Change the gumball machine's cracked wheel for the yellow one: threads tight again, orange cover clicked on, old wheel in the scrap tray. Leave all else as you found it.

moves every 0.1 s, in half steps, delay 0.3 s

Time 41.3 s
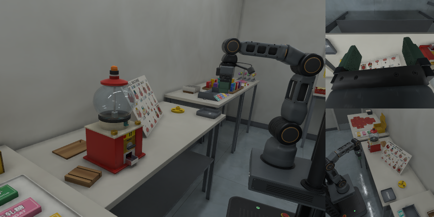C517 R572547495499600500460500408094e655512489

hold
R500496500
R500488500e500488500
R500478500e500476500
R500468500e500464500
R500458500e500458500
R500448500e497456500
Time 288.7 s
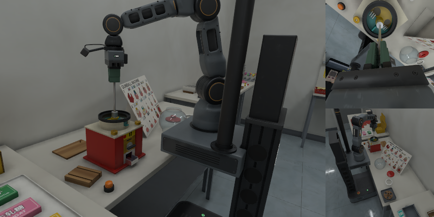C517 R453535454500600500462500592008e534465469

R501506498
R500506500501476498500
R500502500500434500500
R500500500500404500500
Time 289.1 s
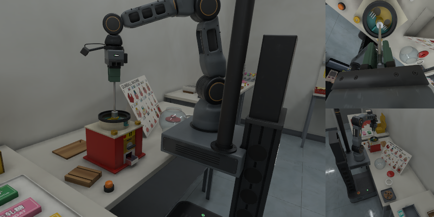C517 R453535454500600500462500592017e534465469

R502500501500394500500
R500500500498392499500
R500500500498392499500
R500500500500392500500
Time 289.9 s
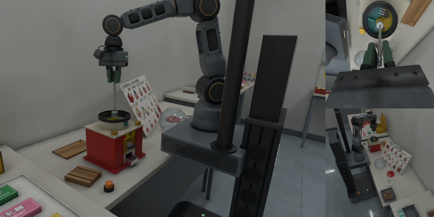C517 R453536454500600500400500499017e533465469

R500498500500392500500
R500500500500392500500
R500500503498394499500
R502500501498394499500
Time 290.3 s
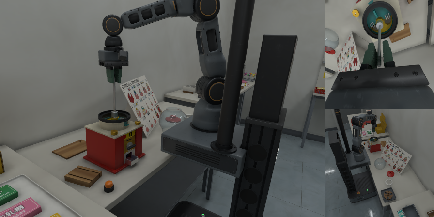C517 R453536453500600500429500429017e533465469

R500500500500392500500
R500500500500392500500
R500500500500392500500
R500500500498392499500
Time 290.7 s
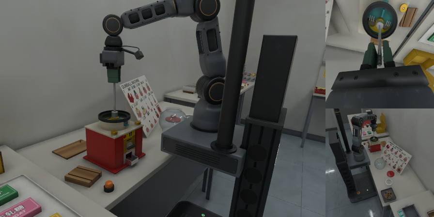C517 R453536454500600500499500400017e533465469

R500500500498392499500
R500500500500394500500
R500500500500392500500
R500500500500394500500
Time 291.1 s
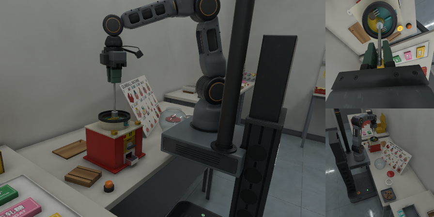C517 R453536454500600500571500429017e533465469

R500500500500394500500
R500500500500394500500
R500498500498392499500
R499500502498392499500
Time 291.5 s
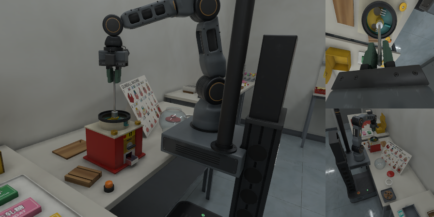C517 R453536454500600500600500500017e533465469

R500500500500394500500
R500500500500394500500
R500500500500392500500
R502500501498416499500
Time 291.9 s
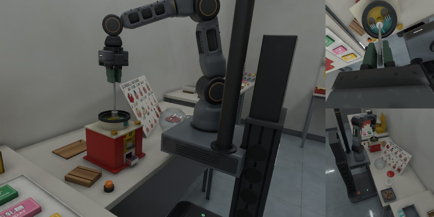C517 R453536454500600500571500570017e533465469

R502500501498458499500
R500498500500488500500
hold
R500500500500500500484
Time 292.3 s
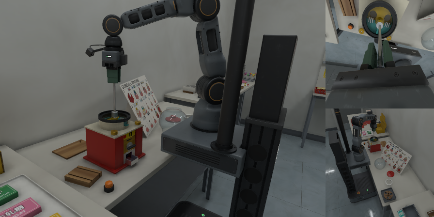C517 R453536454500600500507500600017e533465469

hold
hold
hold
hold
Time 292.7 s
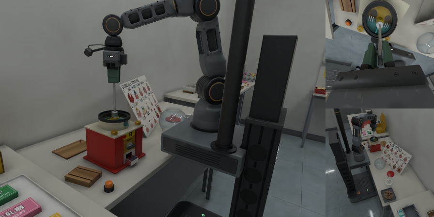C517 R453536454500600500502500600017e533465469

hold
R500500500500526500500
R500500500500570500500
R500500500502602501500
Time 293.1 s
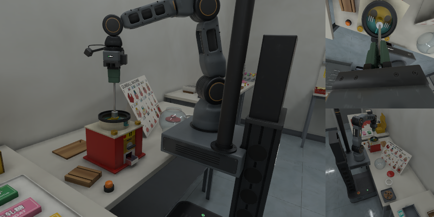C517 R453536454500600500502500600008e533465469

R500500500502612501500
R500500500502614501500
R500500500502616501500
R500500500503616500500
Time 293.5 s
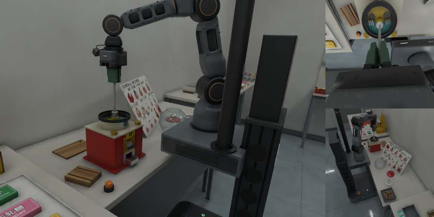C517 R453536454500600500553500585008e533465469

R500500500503614500500
R500500500503616500500
R500500500503614500500
R501500498501614498500
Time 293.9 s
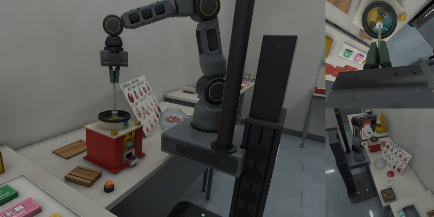C517 R453536454500600499598500517008e534465469

R498500499500614500500
R498500499500616500500
R498498499500616500500
R498498499500616500500
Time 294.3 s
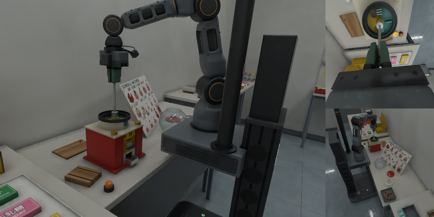C517 R453536454500600500579500439008e534465469

R498498499500616500500
R498498499501616498500
R498498499501616498500
R500498500502616501500
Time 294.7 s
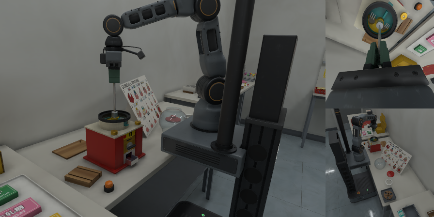C517 R453536454500600500508500400008e534465469

R500498500502616501500
R500498500502592501500
R500498500501546498500
hold
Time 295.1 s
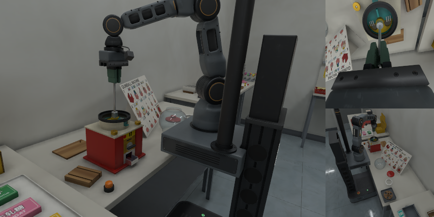C517 R453536454500600500431499428008e534465469

hold
R501498498500500500512
hold
hold
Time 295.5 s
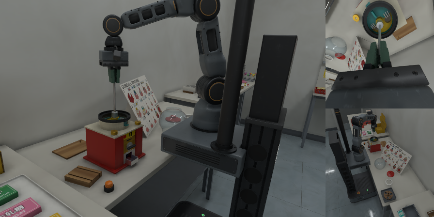C517 R453536454500600500412500452008e534465469

hold
R500502500503498500521
R510502497511490506500
R518502494520482513500
R525504491526480518500
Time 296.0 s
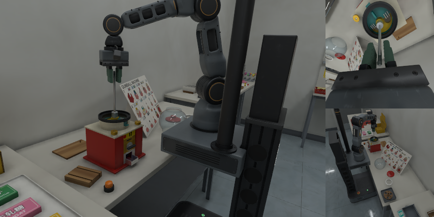C517 R453536453500600500412499452020e534465469

R522508492526480518500
R519512492526478518500
R515516494525478520500
R511522496524478521500
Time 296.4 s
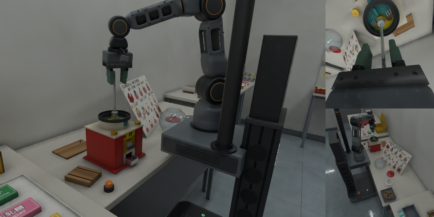C517 R456536452491599512417499444041e539464468

R507524498521480522500
R503526500521480522500
R499526502520478523500
R496528502520478523500
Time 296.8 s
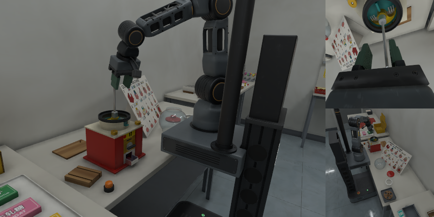C517 R459540451474593527427500431041e544464469

R496526502519480525500
R494526501518478526500
R496526499518478526500
R496528499514482524500
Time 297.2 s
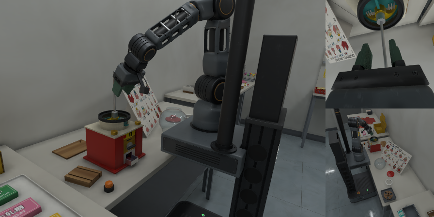C517 R459545451455582535438500421041e546463469

R497530498511486519500
R498536499505492509500
R500538500502496504500
R500526500
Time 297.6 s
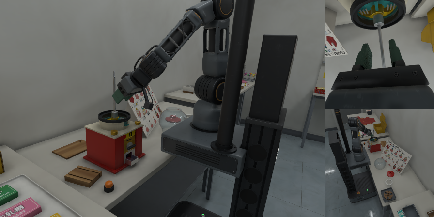C517 R458551451435567537451500413041e545464468

hold
hold
hold
R487512507
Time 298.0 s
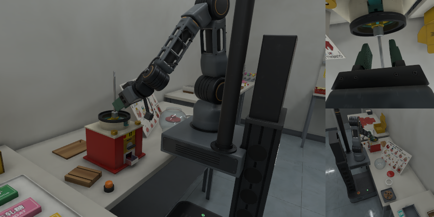C517 R458558451431563536454500411041e540464464

R475522513
R469528517
R473524515
R479520511
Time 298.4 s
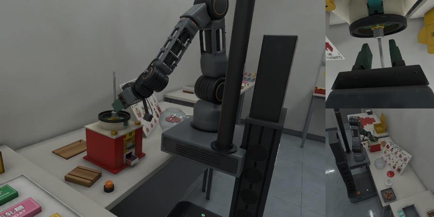C517 R456560452431563536454500411041e539465464

R484516508
R491508505
hold
hold
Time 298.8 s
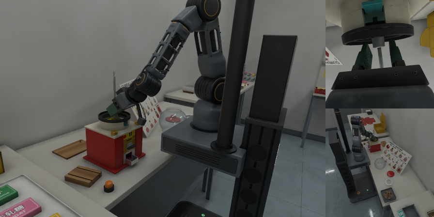C517 R451565454431563536454500411041e532467461

R500500500500500500460
hold
hold
hold
hold
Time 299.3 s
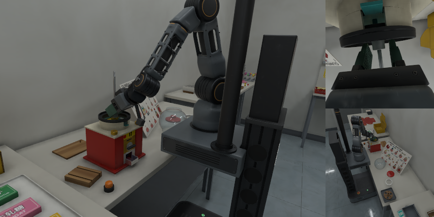C517 R450565455431563536454500411041e530467461

hold
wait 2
R500500500500514500500
R500498503500528500500
R500498503500536500500
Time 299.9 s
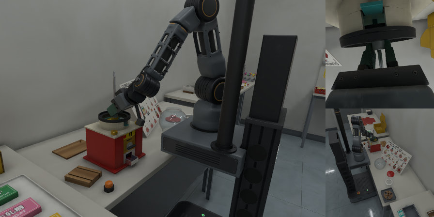C517 R450565455431563536454500411024e530467461

R500498503500536500500
R500498503502536501500
R502498501502536501500
R502498501502536501500
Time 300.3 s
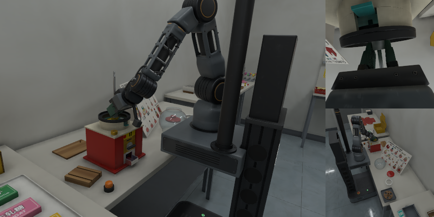C517 R450565455438563546440500420024e528468458

R503498502500538500500
R504498501500538500500
R504498501500538500500
R504498498502538501500
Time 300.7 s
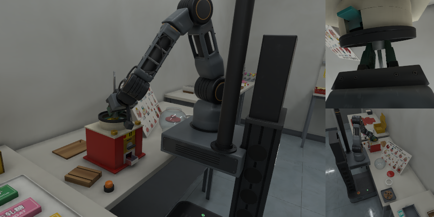C517 R451565456451563560423500437025e523471455

R504498498503534500500
R501498498500522500500
hold
hold
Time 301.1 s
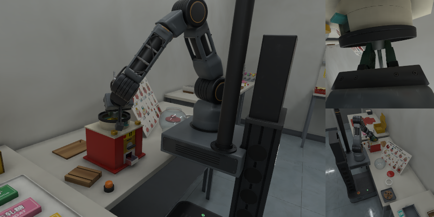C517 R451565456468563571409500459025e518474452

R500498500500512500500
R503498500500524500500
R503498500500528500500
R502498501500526500500
